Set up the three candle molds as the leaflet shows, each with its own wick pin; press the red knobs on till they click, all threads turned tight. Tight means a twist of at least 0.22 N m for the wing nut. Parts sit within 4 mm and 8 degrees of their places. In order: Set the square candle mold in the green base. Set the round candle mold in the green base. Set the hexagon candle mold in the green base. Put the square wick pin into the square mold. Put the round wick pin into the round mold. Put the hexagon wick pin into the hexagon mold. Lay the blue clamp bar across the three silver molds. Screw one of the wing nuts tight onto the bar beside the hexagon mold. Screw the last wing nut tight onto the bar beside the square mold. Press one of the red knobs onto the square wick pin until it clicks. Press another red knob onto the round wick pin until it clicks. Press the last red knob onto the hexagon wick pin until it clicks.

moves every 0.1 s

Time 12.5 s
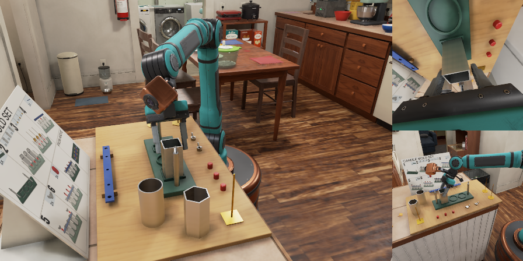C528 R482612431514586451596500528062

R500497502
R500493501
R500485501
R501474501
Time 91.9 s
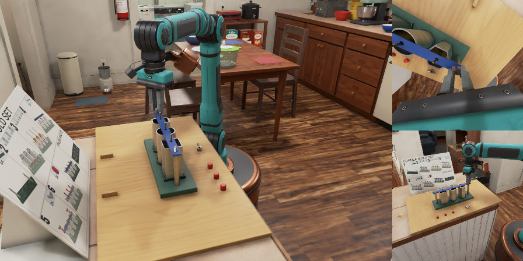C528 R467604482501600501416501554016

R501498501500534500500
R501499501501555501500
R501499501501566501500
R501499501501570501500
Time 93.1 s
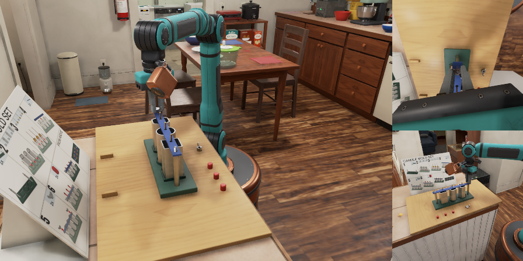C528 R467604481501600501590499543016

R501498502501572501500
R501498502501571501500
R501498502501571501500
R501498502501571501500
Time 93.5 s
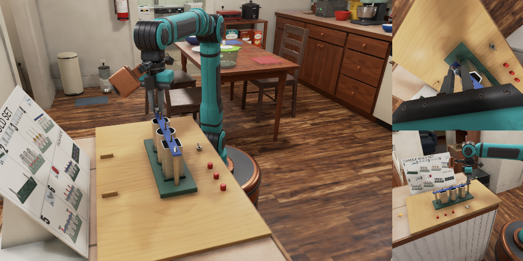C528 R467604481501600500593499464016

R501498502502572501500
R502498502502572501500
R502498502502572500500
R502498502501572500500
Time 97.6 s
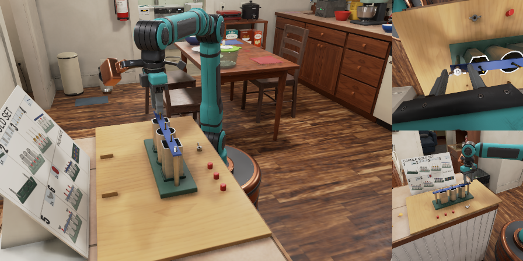C528 R467604481501600501547501412046

R501499501498428499500
R501499502498428499500
R500499502499428499500
R500499501499428500500
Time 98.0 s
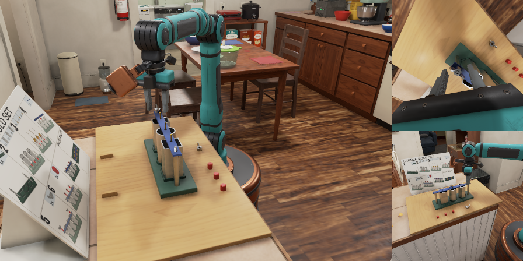C528 R467604482501600501597499475046

R501499501499429500500
R501498501499429499500
R501498501499429499500
R500498501499428499500
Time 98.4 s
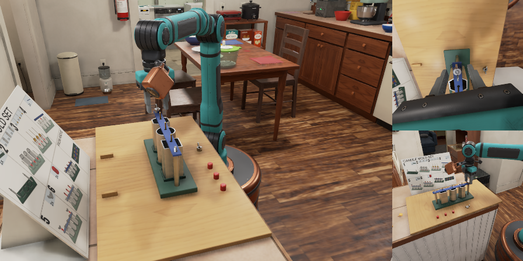C528 R467604482501600501585499553046

R501499501499428499500
R501499501499428499500
R501499501500428499500
R501499501500429499500
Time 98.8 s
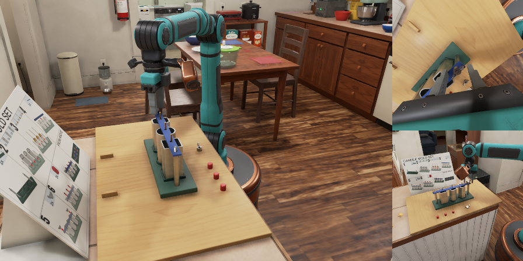C528 R467604482501600500519499598046

R500499501500429499500
R501499501499429499500
R500499501499428499500
R501499501499429500500
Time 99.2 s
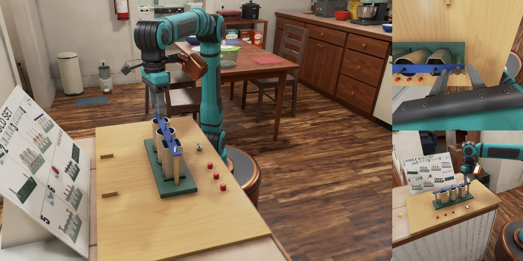C528 R467604482501600500442501582046

R501498501500446500500
R501498501500469500460
R501498501501488500460
R500499501500497500460
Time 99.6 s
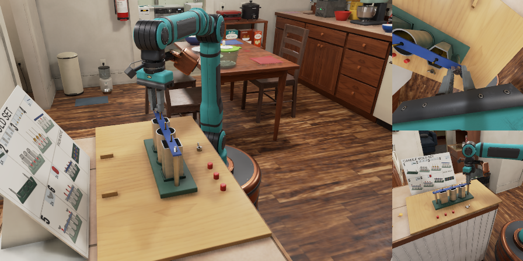C528 R467604482501600501416501555017

R501499501
R501499501500502500500
R501499501500519501500
R501499501501541501500
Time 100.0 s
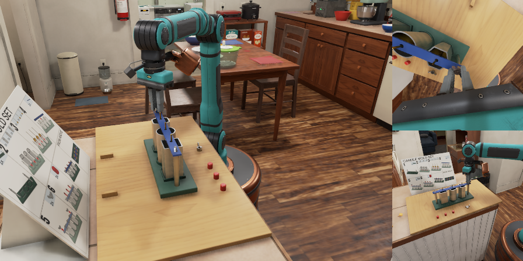C528 R467604482501600501422500562016

R501499501501559501500
R501499501501568500500
R501499501500571500500
R501499501500572500500
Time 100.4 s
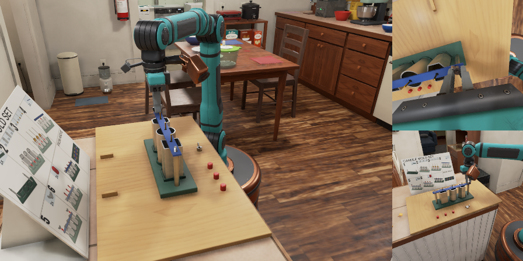C528 R467604481501600501486499599016

R501499501500572501500
R501499501500571501500
R501499502501571501500
R501499502500572501500
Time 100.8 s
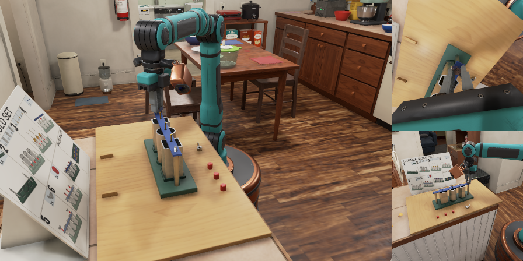C528 R467604481501600501562498578016

R501499502500572501500
R501499502501572501500
R501499502501572501500
R501499502501572501500
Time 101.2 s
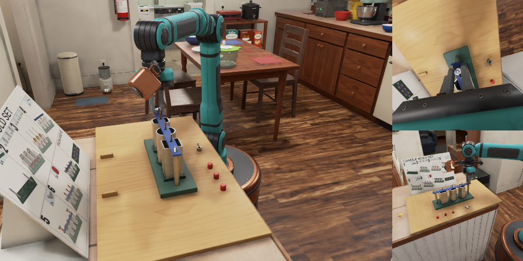C528 R467604481501600501600499508016

R501499502501572501500
R501499502501571501500
R501499502501571501500
R501499502501572501500
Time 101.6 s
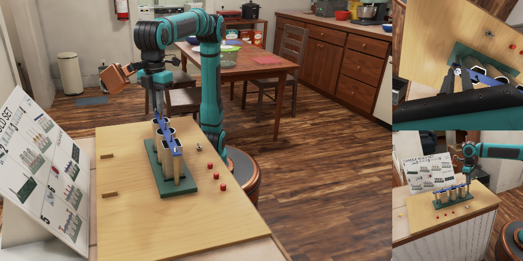C528 R467604481501600500575499433016

R501499502502572501500
R501499502502572500500
R501499502502572500500
R502499502502572500500
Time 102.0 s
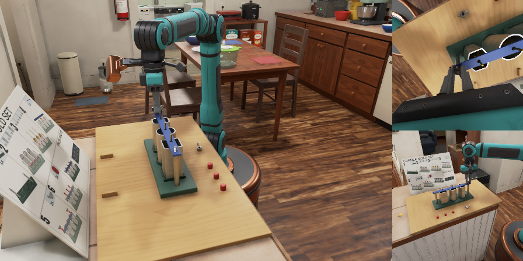C528 R467604481501600500502500400016

R502499502502572500500
R502499502502571500500
R501499502502571500500
R501499501502571500500
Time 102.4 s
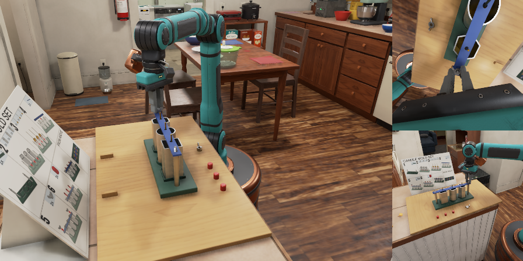C528 R467604482501600500429500430016

R501499501502572500500
R501499501501572500500
R501499501501565500500
R501499501500545500500
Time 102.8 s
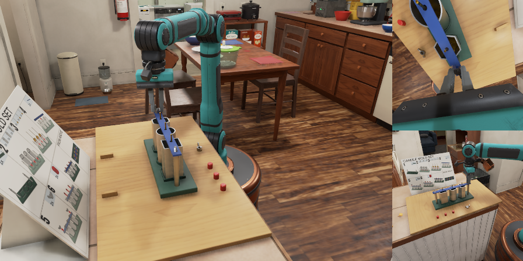C528 R467604482500600501400500500016

hold
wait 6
R501500501
hold
hold
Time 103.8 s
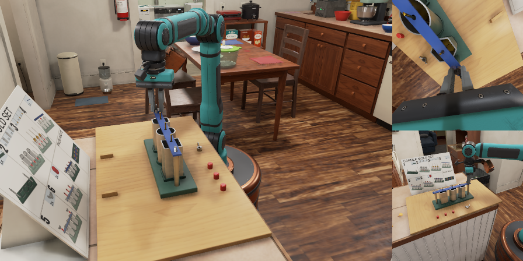C528 R467604482501600501401500512016

R501500501500500499514
hold
hold
hold
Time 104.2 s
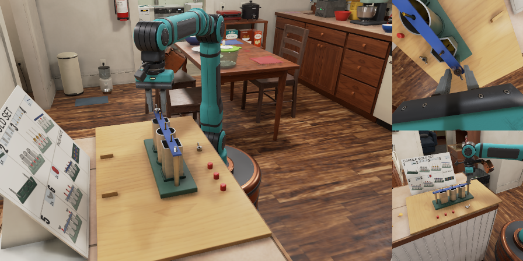C528 R467604481501600501401501512030

R501498502500494500516
R501499501499474500500
R501499501499452500500
R501499501499436500500
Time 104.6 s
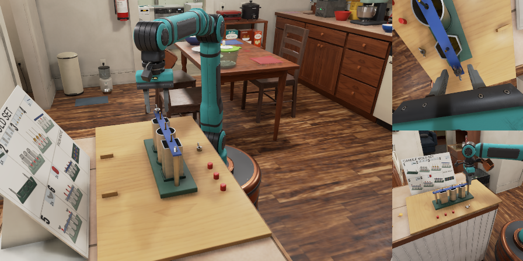C528 R467605482502600501402502480046

R501499501499430500500
R501498501499429500500
R501499501499429500500
R500498501499429500500
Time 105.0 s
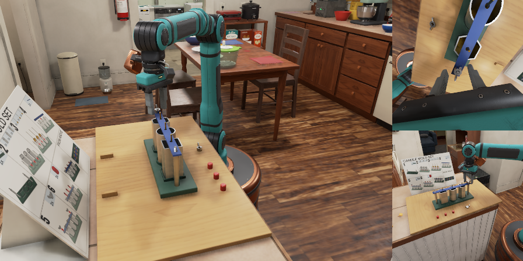C528 R467604482502600501446502416046

R500499501499428500500
R501499501499428500500
R501499501498428500500
R501499501498429500500
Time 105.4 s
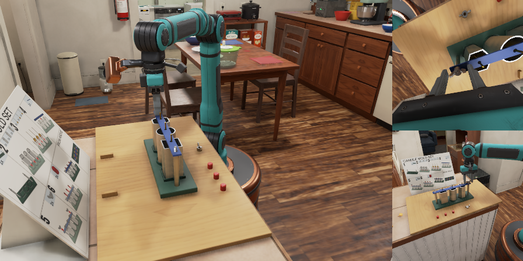C528 R467605481501600501525501403046

R501498502498429500500
R501498502499429500500
R501498501499429500500
R501499501499428499500
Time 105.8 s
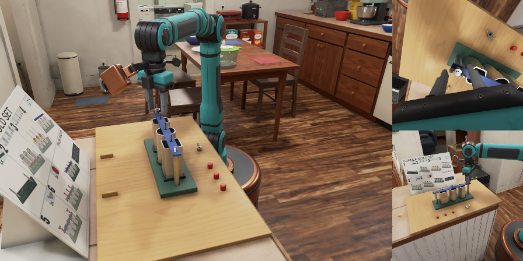C528 R467604482501600501587500451046

R500499501499428499500
R500499501499428499500
R500499501499429499500
R501499501499429499500
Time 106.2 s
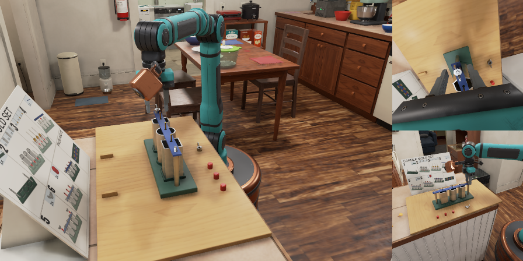C528 R467604482501600501595499530046

R501499501499429499500
R501498501499429499500
R501498501499429499500
R501499501499429499500
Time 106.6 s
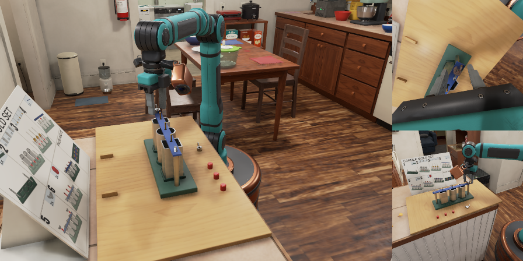C528 R467604481501600500544499590046

R501499501500428499500
R501499501500428499500
R500499501500428499500
R500499501499429499500
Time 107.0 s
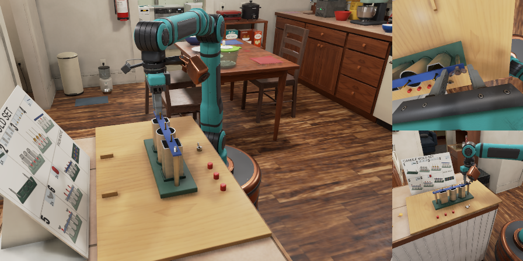C528 R467604481501600501465500594046

R500499502499429500500
R501498501500443500500
R501498501500465500460
R501499501500485500460
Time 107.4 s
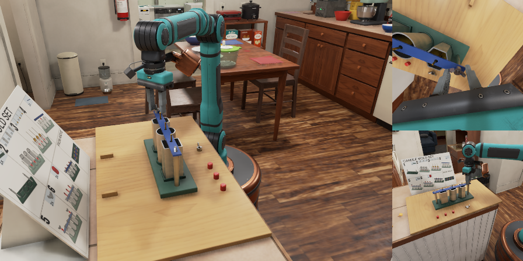C528 R467604482501600501418501558026

R501499501500496500464
hold
hold
R501499501500515500500
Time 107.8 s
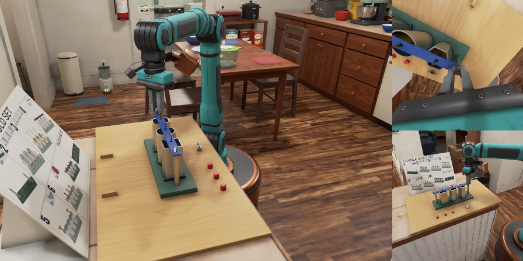C528 R467604482501600500418501557017

R501499501501537500500
R501499501501557501500
R501499501501568501500
R501499501501571501500
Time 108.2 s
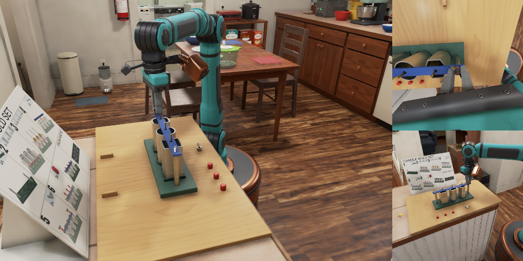C528 R467604482501600501465499594016

R501499501500573500500
R501499501500573500500
R501499502500573501500
R501499502500573501500
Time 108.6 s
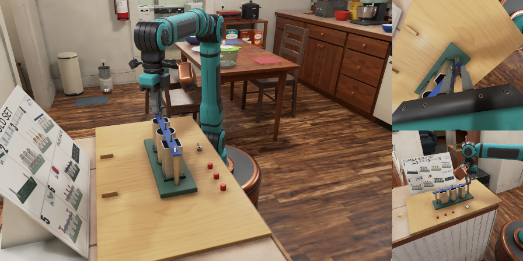C528 R467604481501600501545499589016

R501499502501573501500
R501499502501573501500
R501499502501573501500
R501499502501573501500
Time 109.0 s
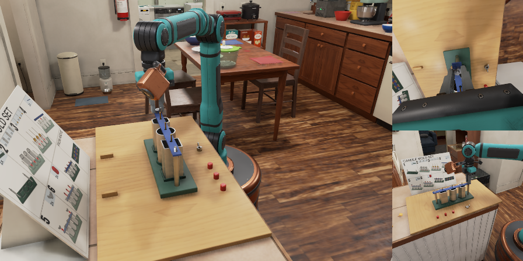C528 R467605481502600501596498526016

R501499502501573501500
R501499502501565501500
R501499502501553501500
R501499502501543501500
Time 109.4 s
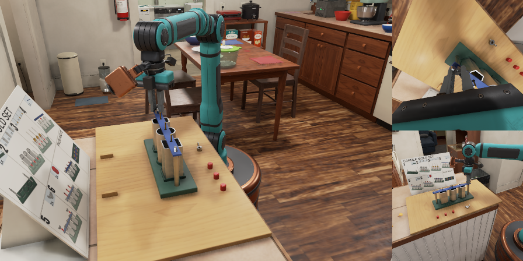C528 R467605481502600500590498457016

R501499502501537501500
R501499502501535501500
R501499502501534501500
R501499502501534500500
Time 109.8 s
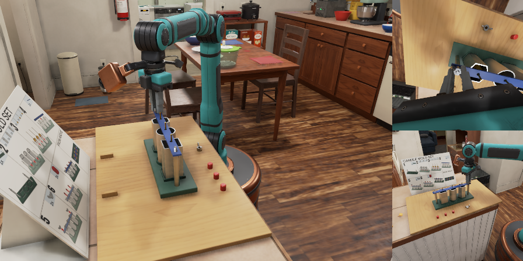C528 R467605481501600500567499425017

R501499502501534500500
R501499502501530500500
R501499501501523500500
R501499501500492500500
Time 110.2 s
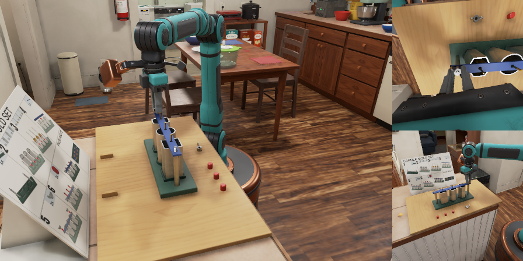C528 R467605481501600500541500409017

hold
hold
hold
hold
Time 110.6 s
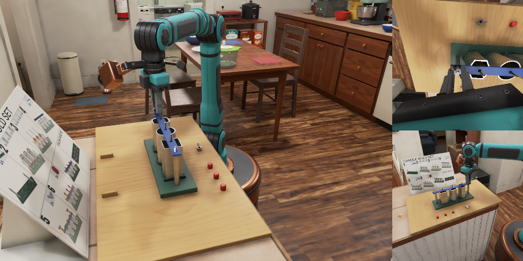C528 R467605482501600500554500416016

R501499501500508500500
R501499501500515500500
R501499501500516500500
hold
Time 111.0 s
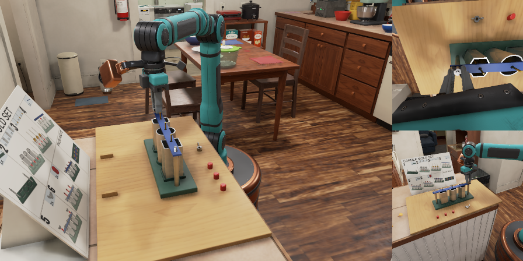C528 R467605481501600500543500410017

hold
hold
hold
R501499501500502500513
hold
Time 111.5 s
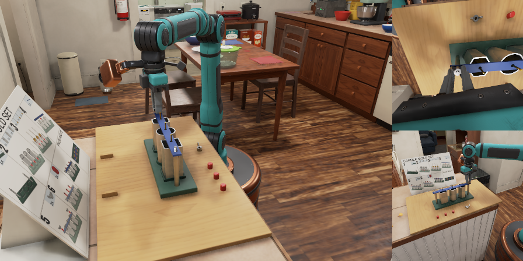C528 R467605481501600500542500409017

hold
hold
R500497501
R500494501
